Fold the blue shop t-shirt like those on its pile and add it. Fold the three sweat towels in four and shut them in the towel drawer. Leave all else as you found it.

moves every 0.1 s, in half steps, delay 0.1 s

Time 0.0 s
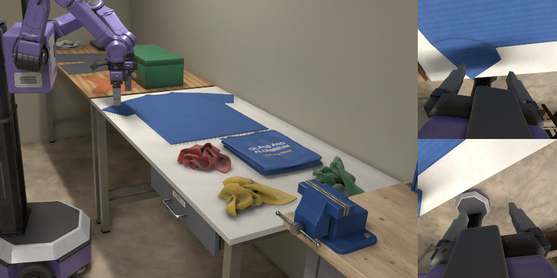C521 R413643711500600500521500402094e351531703 L410652792500600500521500402094e363571856

hold
B500500497
B500500490
B501500479
R500500498 B501500467
B502500456
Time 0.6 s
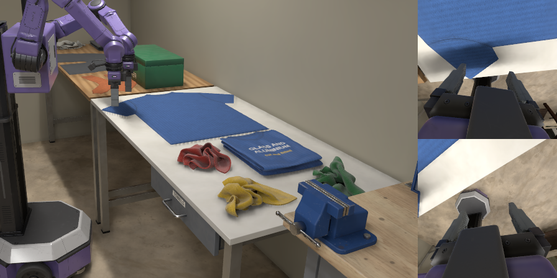C521 R410643705500600499516499401094e349531701 L412652786500600500516500401094e368571853

R500500496 L500500496 B502500447
B503500440
R498500498 B502500433
Re500500508 L500500498 B503500426
B503500421
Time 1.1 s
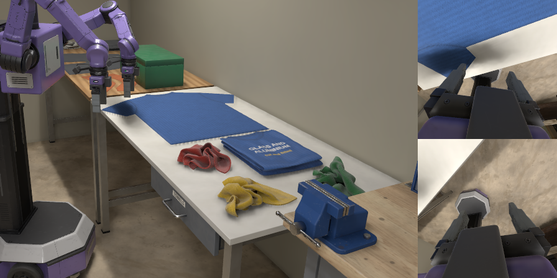C521 R396643682500600500494500400094e335531692 L417652761500600500493500400094e388571835

B503500418
B503500417
B503500416
B503500417
B503500419
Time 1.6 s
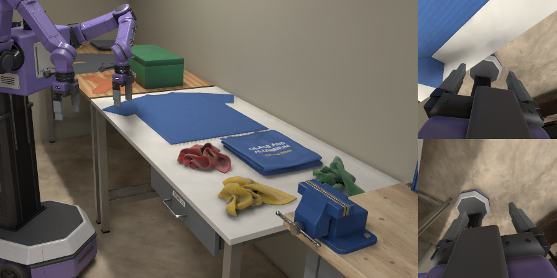C521 R371643657500600500465500407094e316531685 L413652726500600500464500407094e408571806

B503500424
B503500429
B503500436
B503500443
B502500453
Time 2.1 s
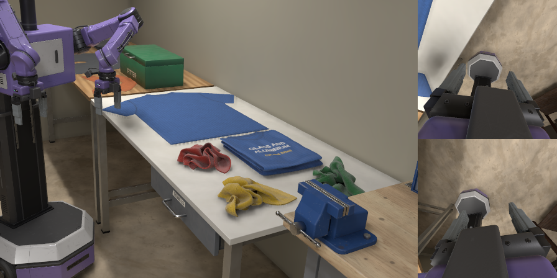C521 R347643644500600500444500417094e301531684 L404652702500600500444500417094e417571783

B501500463
L502498502 B501500473
R502498502 L502498504 B501500483
R504500502e496500494 B502500494
B509500500
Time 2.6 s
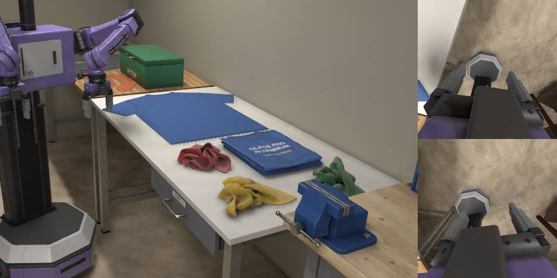C521 R335643640500600500436500424094e292531684 L398651691500600500435500424094e420571768

B521500501
B535500500
B547500500
B557500500
B563500500
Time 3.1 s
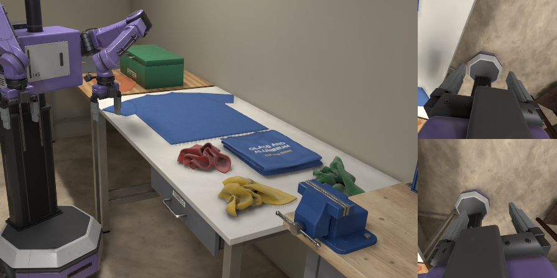C521 R350643628500600500436500423094e307531672 L413651679500600500436500424094e434571756

B566500500
B565500500
B561500500
B554500500
B544500500
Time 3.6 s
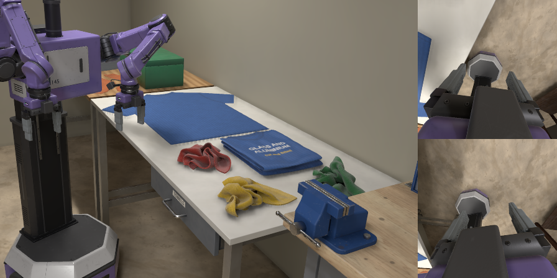C521 R375644607500600500436500423094e331531651 L438652658500600500436500423094e459571736

L496498504 B532500500
B518500500
B506500502
B500500507
B500500516
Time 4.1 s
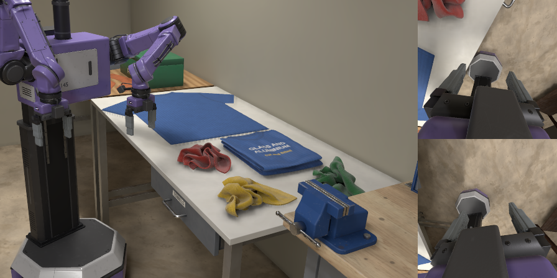C521 R382643601500600500436500423094e338531645 L445652653500600500436500423094e466571730

B501500526
L506502500 B501500534
R506500500 B501500542
B501500549
B501500556
